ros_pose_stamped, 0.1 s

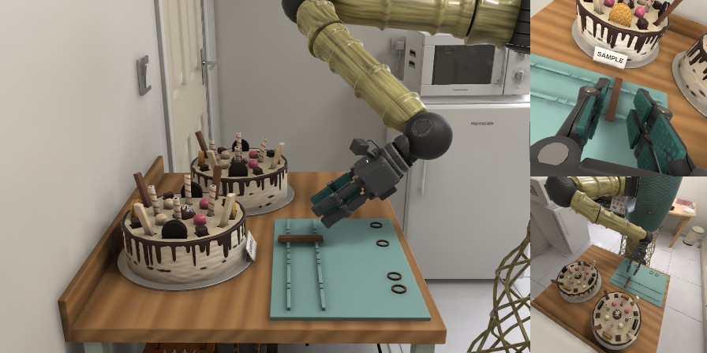R 628 -89 84, 75 -25 -62, -32 -95 0, 35. Base. Camera 1002 799 512, -26 -90 -35, -96 28 -2
pose: {position: {x: 0.6277, y: -0.0890, z: 0.0842}, orientation: {x: 0.887, y: -0.144, z: 0.432, w: 0.070}}
gripper: {position: 0.0346}
base: {forward: 0.0000, left: 0.0000, turn_left: 0.000}

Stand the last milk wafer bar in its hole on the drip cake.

pose: {position: {x: 0.6294, y: -0.0890, z: 0.0795}, orientation: {x: 0.888, y: -0.144, z: 0.432, w: 0.070}}
gripper: {position: 0.0206}
